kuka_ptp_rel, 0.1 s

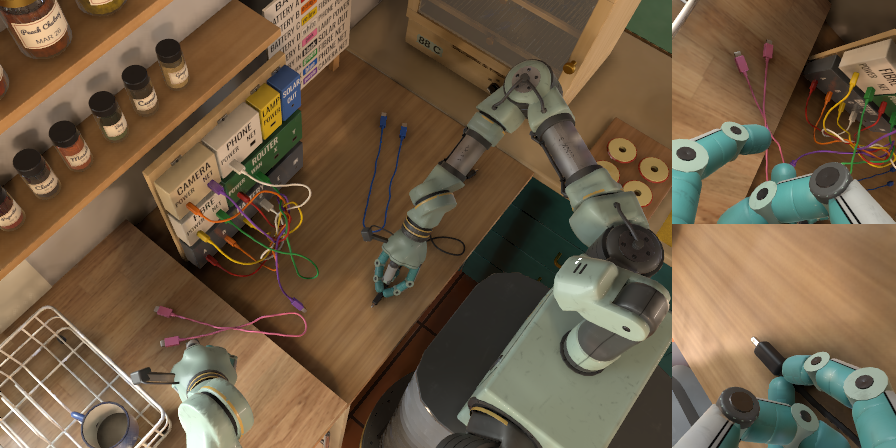R joints 91 39 -125 122 -105 26 -21, 368 -40 15, -5 63 -78, 6 -77 -63, 14, tips 0 28 102, 8 3 145, -8 3 145. L joints 118 78 -96 121 -111 80 -1, 485 337 298, 58 -26 -77, 70 -32 64, 28, tips 0 -29 102, 16 -9 146, -16 -10 147. Torso joints 390. Base. Camera 148 435 1333, 27 -36 -89, -77 -64 2

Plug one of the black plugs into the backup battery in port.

R: PTP_REL {A1 1.01, A2 0.15, A3 0.33, A4 0.88, A5 -0.33, A6 0.62, A7 1.45}
R: GRIP(0.0)
L: PTP_REL {A1 -0.03, A2 0.02, A3 -0.02, A4 0.03, A5 -0.02, A6 -0.05, A7 0.03}
